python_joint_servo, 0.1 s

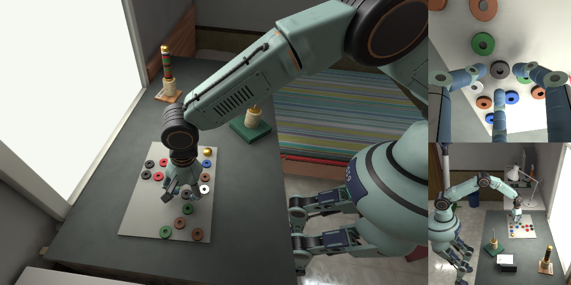R joints -18 50 73 -3 49 55, 567 189 44, 0 0 -100, 82 -58 0, 40, tips 0 -28 146, 25 14 147, -24 14 147. Torso joints 263. Base. Camera 445 460 573, 12 -66 -74, -97 -24 5
arm.servo_j([-0.308, 0.875, 1.268, -0.060, 0.855, 0.958])
arm.gripper.move(0.040)
arm.move_thumb(0.000, -0.028, 0.146)
arm.move_index(0.025, 0.014, 0.147)
arm.move_middle(-0.024, 0.014, 0.147)
torso.move(0.263)
base.move(0.000, 0.000, 0.000)

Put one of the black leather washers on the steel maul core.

arm.servo_j([-0.306, 0.901, 1.267, -0.061, 0.827, 0.959])
arm.gripper.move(0.041)
arm.move_middle(-0.025, 0.014, 0.147)
